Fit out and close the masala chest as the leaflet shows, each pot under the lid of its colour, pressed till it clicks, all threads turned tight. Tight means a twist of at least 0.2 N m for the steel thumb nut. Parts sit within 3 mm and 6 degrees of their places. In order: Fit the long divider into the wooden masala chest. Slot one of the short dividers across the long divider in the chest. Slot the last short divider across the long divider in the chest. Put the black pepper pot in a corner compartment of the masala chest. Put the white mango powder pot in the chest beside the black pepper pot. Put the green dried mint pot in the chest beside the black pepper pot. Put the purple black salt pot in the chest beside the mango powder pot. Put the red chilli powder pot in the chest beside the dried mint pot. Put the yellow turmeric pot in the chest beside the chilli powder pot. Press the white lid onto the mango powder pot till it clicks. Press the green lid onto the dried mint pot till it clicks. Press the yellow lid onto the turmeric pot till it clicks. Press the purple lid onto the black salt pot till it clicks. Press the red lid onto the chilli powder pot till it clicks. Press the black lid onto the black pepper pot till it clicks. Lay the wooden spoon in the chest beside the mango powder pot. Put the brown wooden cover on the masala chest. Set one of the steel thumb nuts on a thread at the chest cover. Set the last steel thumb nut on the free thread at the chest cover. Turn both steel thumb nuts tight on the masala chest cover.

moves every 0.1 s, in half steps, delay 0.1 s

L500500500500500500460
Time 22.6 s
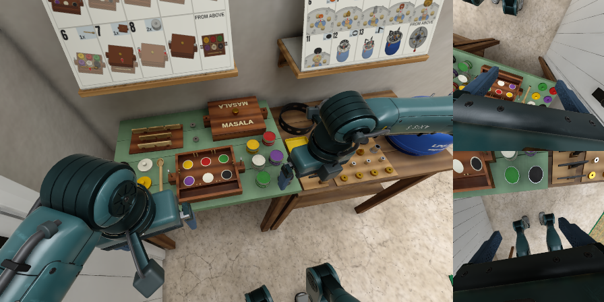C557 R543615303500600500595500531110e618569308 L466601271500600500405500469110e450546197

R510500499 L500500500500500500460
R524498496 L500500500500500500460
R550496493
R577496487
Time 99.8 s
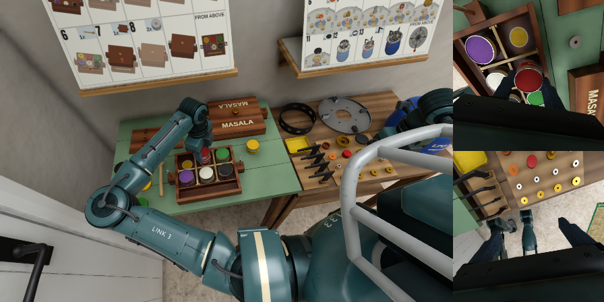C557 R611637330500600500600500506110e682600311 L473657350500600500534500594049e436607285

L500534500
L500524500
L502512499500500500510
L500504500500500500508
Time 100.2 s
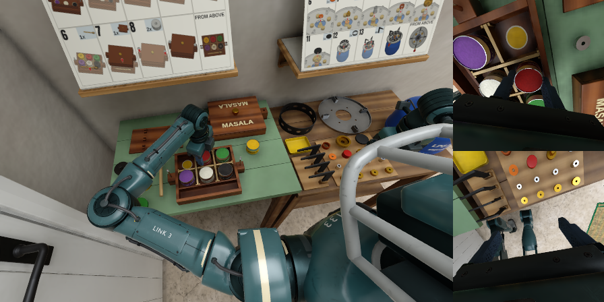C557 R611637330500600500600500507110e682600311 L473663350500600500534500594049e436609285

L500500500
hold
hold
hold
L500486500
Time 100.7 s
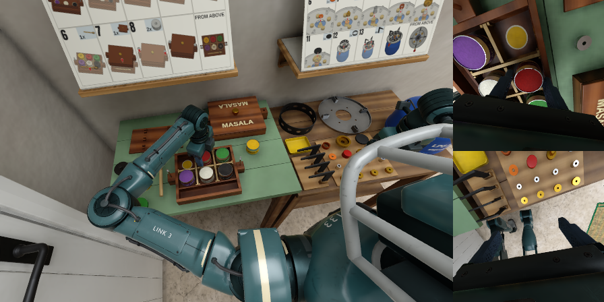C557 R611637330500600500600500506110e682600311 L473663350500600500534500594057e436609285

L507470502
L536464511
L567468519500500500511
L590480525e536476565
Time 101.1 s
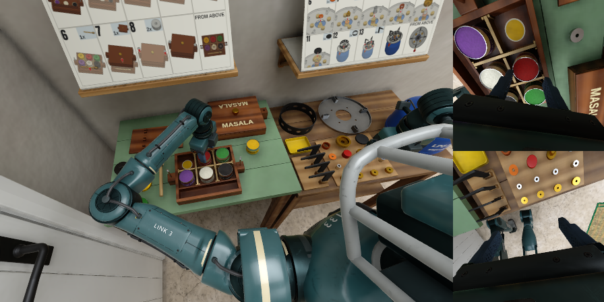C557 R611637330500600500600500506110e682600311 L478657351500600500534500594057e437607287

L601492531e544476571
L606498531e554482577
L606500531e557486572
L606500531e565490572
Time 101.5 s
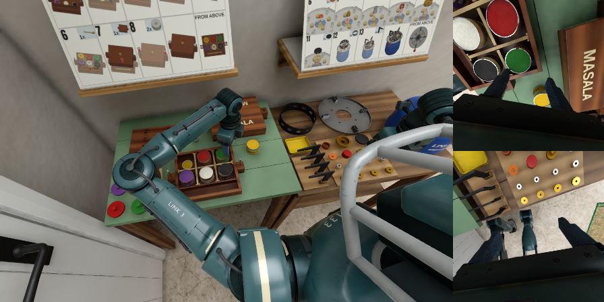C557 R611637330500600500600500506110e682600311 L500655358500600500534500594068e447603302

L599502529e565492563
L572512522
L540520512
L518516504
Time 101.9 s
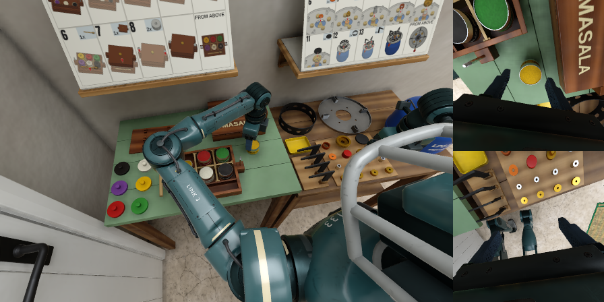C557 R611637330500600500600500506110e682600311 L519657363500600500534500594068e460601316

hold
L500500500
hold
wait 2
L500510500
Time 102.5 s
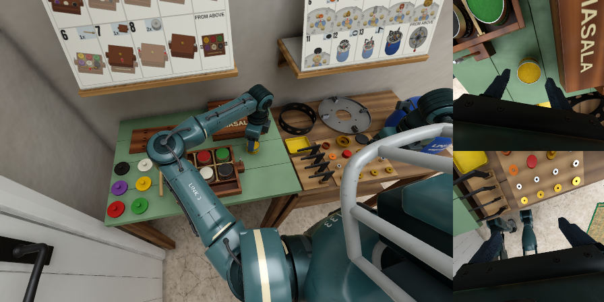C557 R611637330500600500600500507110e682600311 L520658364500600500534500594068e461602317

L501518502
L501524502
L500526500
L500522500
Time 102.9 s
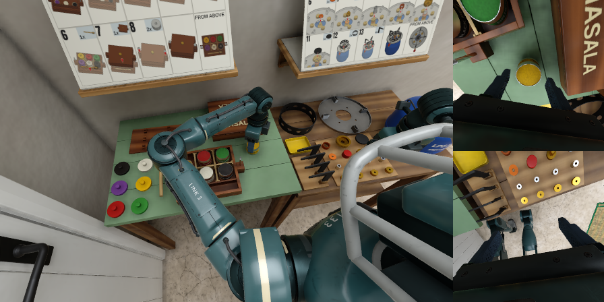C557 R611637330500600500600500506110e682600311 L520661364500600500534500594068e461604317

L500518500
L500510500
L500504500
hold
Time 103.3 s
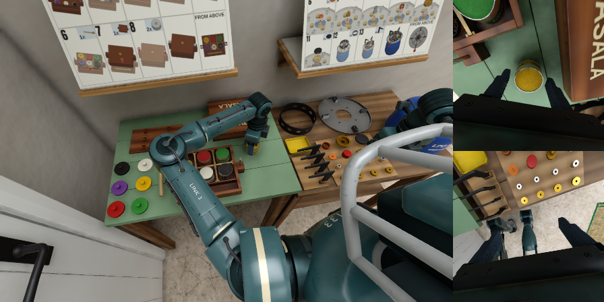C557 R611637330500600500600500506110e682600311 L520665364500600500534500594068e461606318

L500500500500500500474
hold
hold
hold
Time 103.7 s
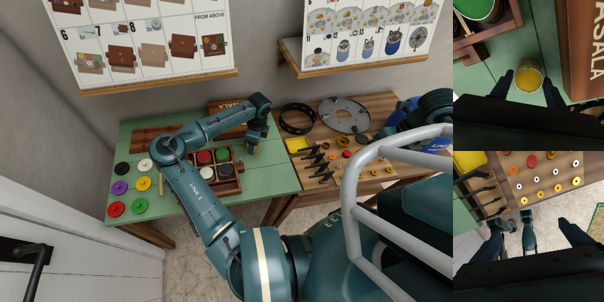C557 R611637330500600500600500506110e682600311 L520665364500600500534500594053e461606318

hold
hold
hold
L500500500500500500490
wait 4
L498476501
L491448498
L476430494e482466478
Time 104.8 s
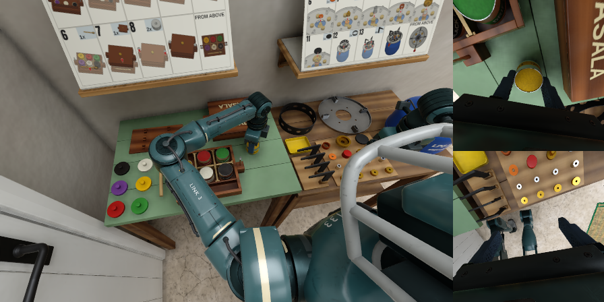C557 R611637330500600500600500506110e682600311 L520664364500600500534500594050e461605318

L455430487
L428450480
L408474475
L398490474
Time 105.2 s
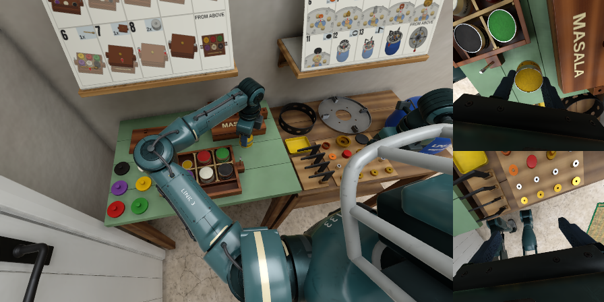C557 R611637330500600500600500506110e682600311 L510650361500600500534500594050e455600311

L395494472e444508430
L397494470e450508429
L397496472e456512431
L398496474
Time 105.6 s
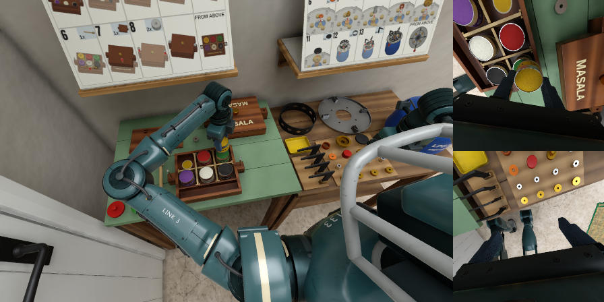C557 R611637330500600500600500506110e682600311 L488648355500600500534500594050e442602296

L395498472
L398502474
L406508476
L438522484
